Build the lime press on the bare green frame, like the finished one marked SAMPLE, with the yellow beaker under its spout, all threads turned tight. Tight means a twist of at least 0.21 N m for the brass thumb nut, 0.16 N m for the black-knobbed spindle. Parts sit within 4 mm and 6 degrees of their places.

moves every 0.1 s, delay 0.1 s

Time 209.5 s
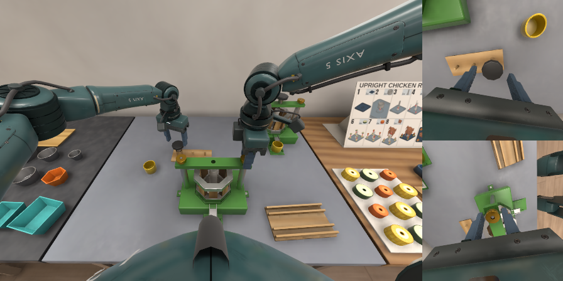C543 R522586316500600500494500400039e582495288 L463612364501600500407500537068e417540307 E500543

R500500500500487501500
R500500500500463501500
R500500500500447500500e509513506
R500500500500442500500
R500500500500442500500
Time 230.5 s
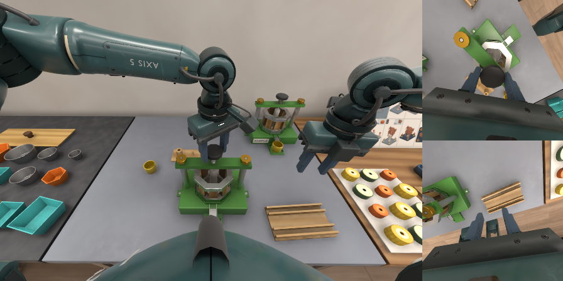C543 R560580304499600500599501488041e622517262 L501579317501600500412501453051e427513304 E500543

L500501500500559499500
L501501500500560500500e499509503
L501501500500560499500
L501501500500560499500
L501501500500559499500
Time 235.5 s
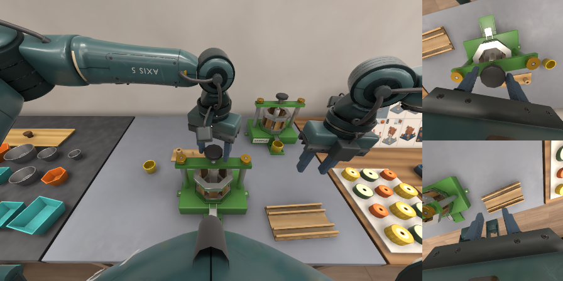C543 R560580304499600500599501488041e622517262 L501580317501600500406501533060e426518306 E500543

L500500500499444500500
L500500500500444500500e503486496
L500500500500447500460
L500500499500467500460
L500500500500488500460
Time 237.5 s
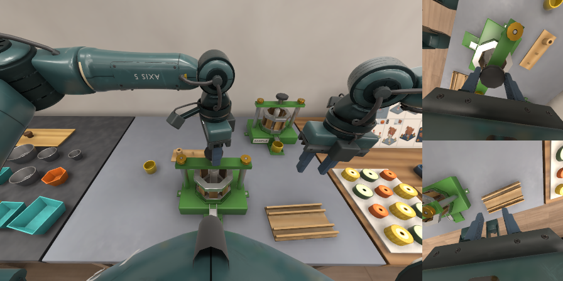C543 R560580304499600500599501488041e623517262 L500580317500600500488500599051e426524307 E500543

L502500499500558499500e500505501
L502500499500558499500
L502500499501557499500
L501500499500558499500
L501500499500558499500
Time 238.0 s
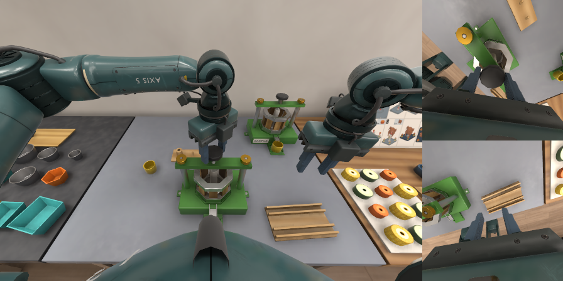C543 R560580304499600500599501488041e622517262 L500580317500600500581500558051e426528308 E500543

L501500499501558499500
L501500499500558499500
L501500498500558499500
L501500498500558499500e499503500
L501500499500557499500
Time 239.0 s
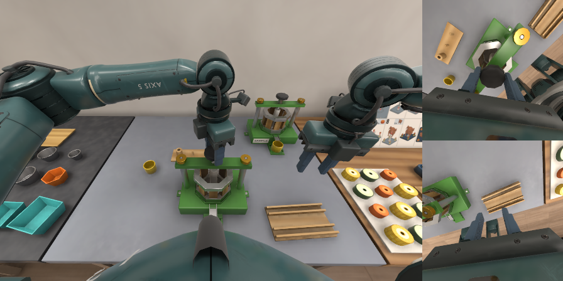C543 R560580304499600500599501488041e622517262 L501580317501600501538500408050e426533309 E500543

hold
L500500499500500500510
hold
hold
hold
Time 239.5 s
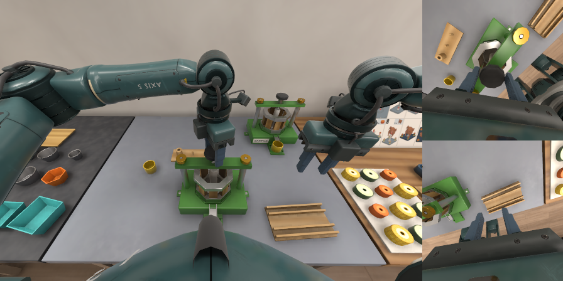C543 R560580304499600500599501488041e622517262 L501580317501600501538500407060e426533309 E500543

L500500500500496500500
L500500500500475500500
L500500500499454500500
L500500500499444500500
L500499500500441500500
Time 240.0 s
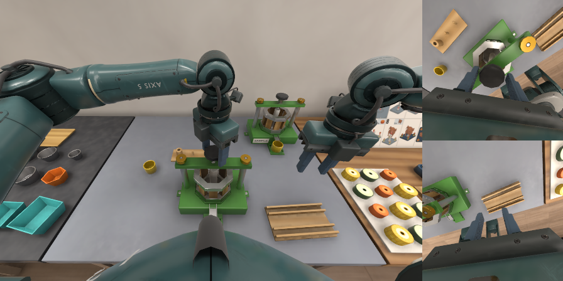C543 R560580304499600500599501488041e622517262 L501581317501600500567500426060e426533309 E500543

L500499500500442500500e500492499
L500500500500441500500
L500501501500441500500
L500500500500442500500
L500500500500441500500
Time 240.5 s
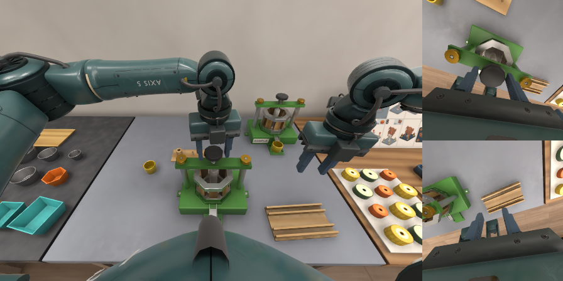C543 R560580304499600500599501488041e622517262 L501581317500600500597499525060e426530308 E500543

L500500500500441500500e499491498
L500500500500441500500
L500500500500442500500
L500500500500442500500
L500500500500441500500
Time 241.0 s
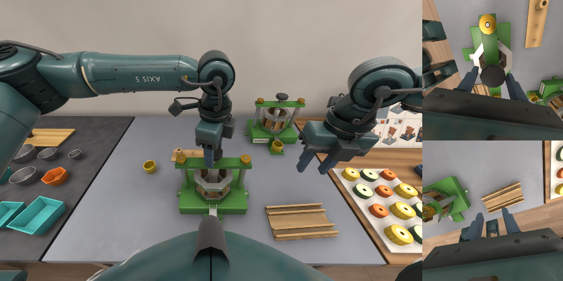C543 R560580304499600500599501488041e622517262 L501580317500600500523500597060e426526308 E500543

L500500500500441500500e501490498
L500500500500441500500
L500500500500442500500
L500500499500442500500
L500500500500441500500e500487496
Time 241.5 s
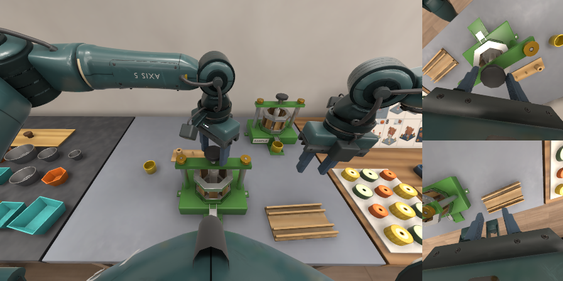C543 R560580304499600500599501488041e622517263 L501581317500600500425500566060e426522307 E500543

L500500500500441500500
L500499500500441500500
L500500500500442500500
L500500500499442500500
L500500500500441500500
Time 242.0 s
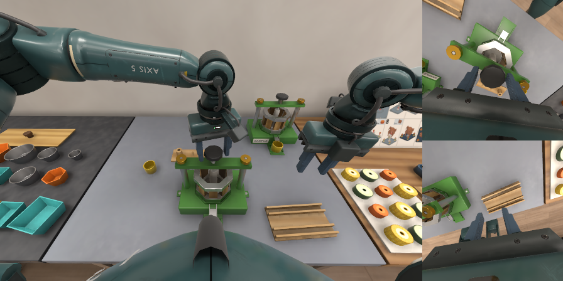C543 R560580304499600500599501488041e622517262 L501581317501600500407501464060e427515305 E500543

L500500500500441500500
L500500500500446500460
L500500500500465500460
L500499500500487500460
L499500500499498500460
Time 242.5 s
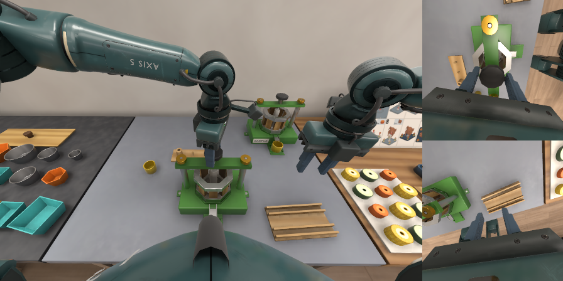C543 R560580304499600500599501488041e622517262 L501581317501600501475501403052e428510303 E500543

L499500500499504500490
L499500500500525500490
L499500499500546500490
L499500500500557500500e498510504
L500500500500559500500
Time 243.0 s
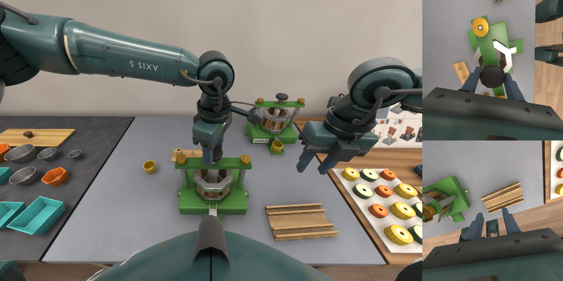C543 R560580304499600500599501488041e622517262 L501581317501600501445501416050e427512304 E500543

L500500500500559500500
L500500500500559500500
L500500500500559500500
L500500500501558500500
L501500500501559500500
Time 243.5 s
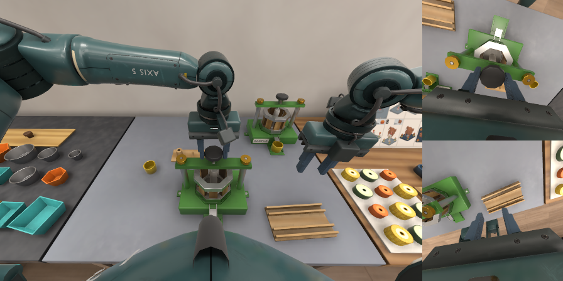C543 R560580304499600500599501488041e622517262 L501581317501600500401501510050e426519306 E500543

L501500500500559500500
L501500500500559500500e500507502
L501500500500559500500
L502500500500559500500
L502500500500559500500
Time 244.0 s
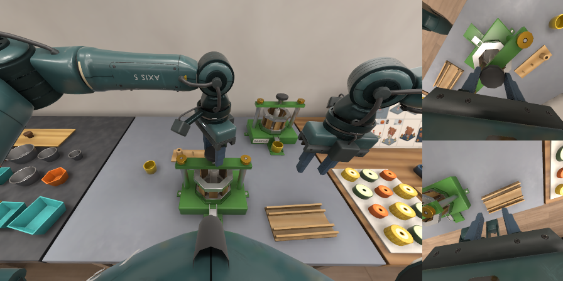C543 R560580304499600500599501488041e622517262 L500581317500600500463500593050e426524307 E500543

L502500499500559499500
L502500499500559499500
L502500499500559499500
L502500499500559499500e501505501
L502500499500559499500
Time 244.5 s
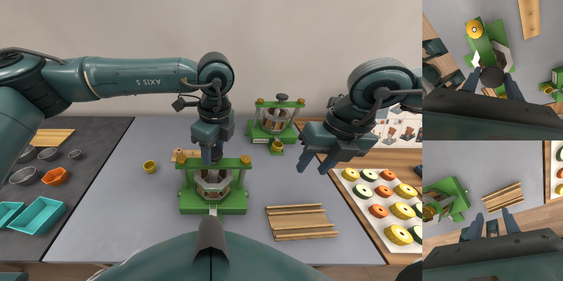C543 R560580304499600500599501488041e622517262 L500581317500600500565500576050e426529308 E500543

L502500498500559499500
L501500498500559499500
L501500498500559499500
L501500498500559499500
L501500498500559499500e499503500
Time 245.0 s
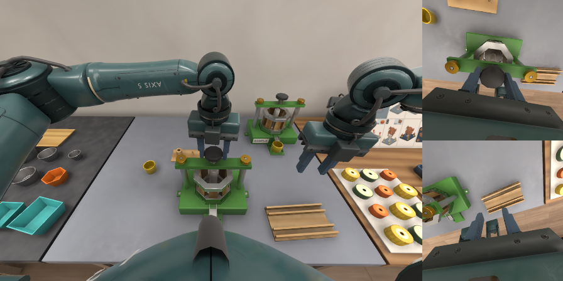C543 R560580304499600500599501488041e622517262 L500581318500600501598500478050e426532309 E500543

L501500498500560499500
L500500498500555499500
L500500498500535500500
hold
L500500499499502500500
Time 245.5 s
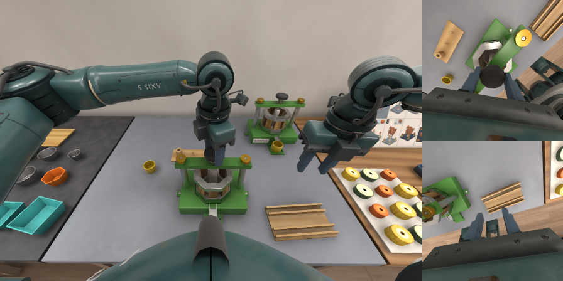C543 R560580304499600500599501488041e622517262 L501581317501600501539501408050e426534309 E500543

hold
hold
L500500499499500500510
hold
hold
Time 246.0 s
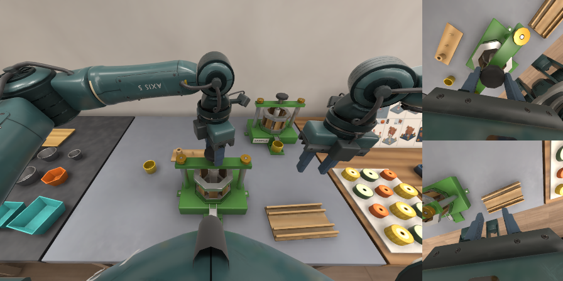C543 R560580304499600500599501488041e622517262 L501581317501600501537500407055e426534309 E500543

hold
L500500500500496500500
L500500500500476500500
L500500500500454500500
L500500500500443500500
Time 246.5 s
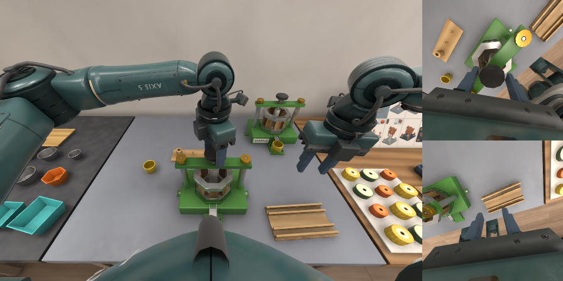C543 R560580304499600500599501488041e622517262 L501581317501600500551500414060e426534309 E500543

L500500500500442500500
L500499500500442500500e499492499
L500500500500441500500
L500500500500441500500
L500500500500441500500
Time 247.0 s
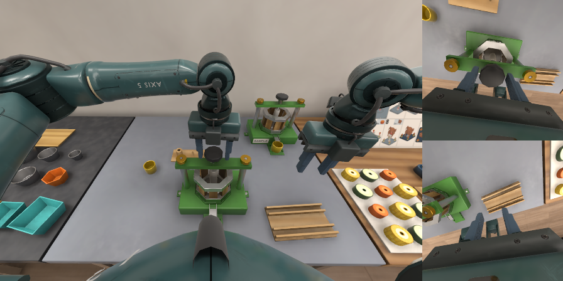C543 R560580304499600500599501488041e622517263 L501581317501600501600499503060e426531309 E500543

L500500500500441500500
L500500500499441500500e499491498
L500500500499441499500
L500500500500442500500
L499500499500441500500
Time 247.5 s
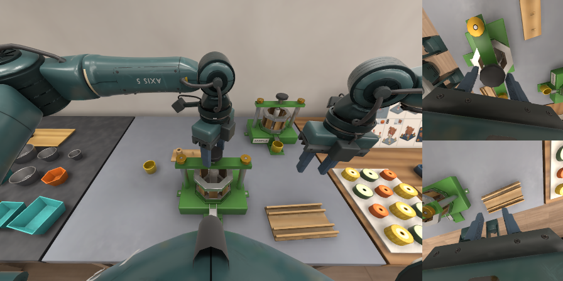C543 R560580304499600500599501488041e622517262 L501581317501600500544500590060e426527308 E500543

L500500500500441500500
L500500500500441500500
L500500500500441500500
L500500500500441500500e501488497
L500500500500442500500
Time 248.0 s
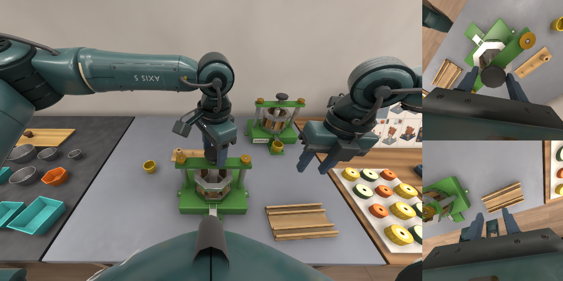C543 R560580304499600500599501488041e622517262 L501581317501600500440500580060e426523307 E500543

L500500500499442500500
L500500500499442500500
L500500500500441500500
L500499500500441500500
L500500500500442500500
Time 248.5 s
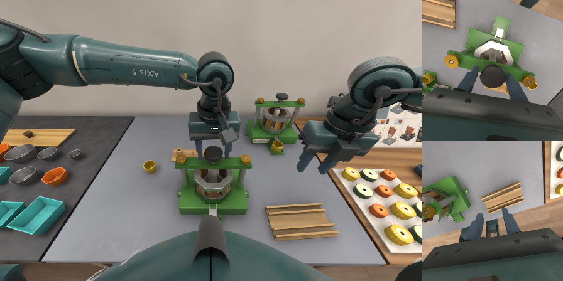C543 R560580304499600500599501488041e622517262 L501581317501600500401501485060e426518305 E500543

L500500500499441500500e504484495
L500500500499442500500
L500499500500445500460
L500500500500465501460
L500500500500487500460
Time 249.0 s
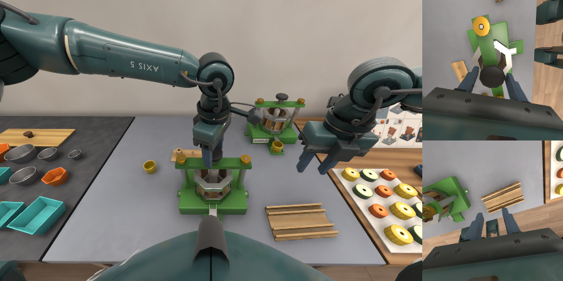C543 R560580304499600500599501488041e622517262 L501581317501600500465501406054e428511303 E500543

L499501500499498500490
L499501500499505500490
L499501499500525500490
L499501499500546500500
L499501500500557500500
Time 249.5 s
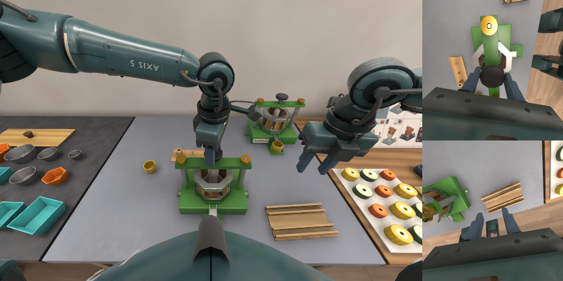C543 R560580304499600500599501488041e622517262 L501581317501600501462501407050e428511303 E500543

L500501500500559500500
L500501500500559500500
L500501500500558500500
L500501500501559500500
L500501500501559500500
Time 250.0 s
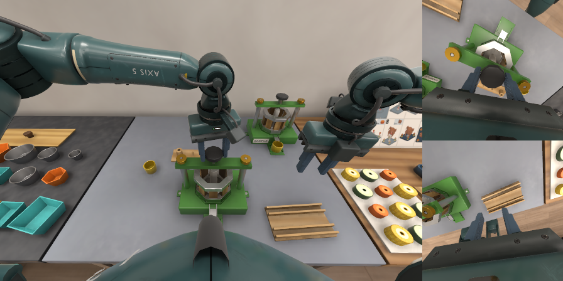C543 R560580304499600500599501488041e622517262 L501581317501600500401501488050e426518306 E500543

L501501500500559500500
L501501500500559500500
L501501500500558500500e500507502
L501501500500558500500
L502501500500559499500
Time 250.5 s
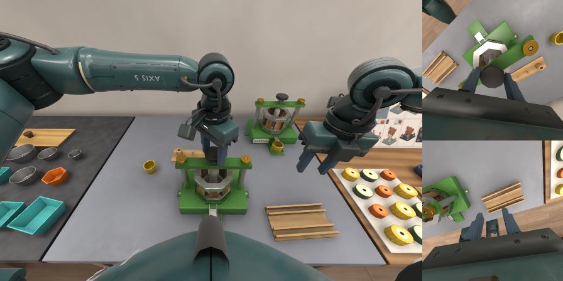C543 R560580304499600500599501488041e623517262 L500582317500600500444500583050e426524307 E500543

L502501500500559499500
L502501499500559499500
L502501499500559499500
L502501499500559499500e500506501
L502500499500559499500
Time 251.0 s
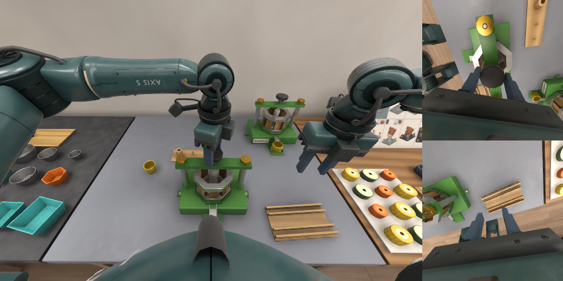C543 R560580304499600500599501488041e623517262 L500582317500600500547500588050e426528308 E500543

L502500499500559499500
L502500498500559499500
L502500498500559499500
L501500498500559499500
L501500498500559499500e498503500
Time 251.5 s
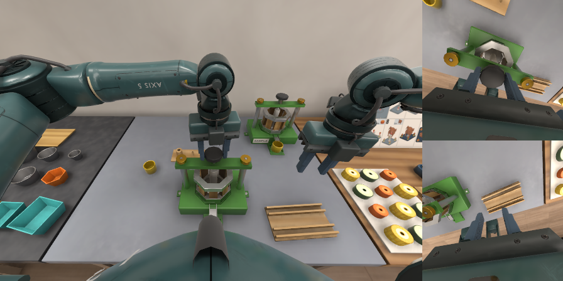C543 R560580304499600500599501488041e622517262 L500582318500600501600500500050e426531308 E500543

L501500498500559499500
L501500498500559499500
L500500498500555500500
L500500498500535500500
L500500499499513500500
